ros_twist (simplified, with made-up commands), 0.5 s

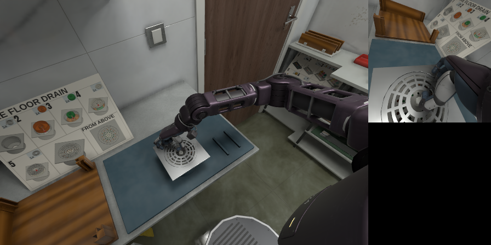R 478 71 989, -20 20 -96, 73 68 -1, 30, tips 12 10 91, 13 69 92, 5 36 61, -8 35 52, -19 33 47. Base. Camera 182 183 1512, 54 -34 -77, -61 -78 -9

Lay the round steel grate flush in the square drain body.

twist: {linear: {x: -0.024, y: -0.013, z: 0.114}, angular: {x: 0.19, y: -0.34, z: 0.00}}
gripper: {position: 0.041}
thumb: {thumb_x: 0.002, thumb_y: -0.013, thumb_z: 0.014}
index: {index_x: -0.001, index_y: 0.013, index_z: 0.015}
middle: {middle_x: 0.000, middle_y: 0.001, middle_z: 0.002}
ring: {ring_x: 0.000, ring_y: -0.002, ring_z: 0.004}
little: {little_x: 0.001, little_y: -0.001, little_z: 0.004}
cmd_vel: {linear: {x: 0.000, y: 0.000}, angular: {z: 0.000}}
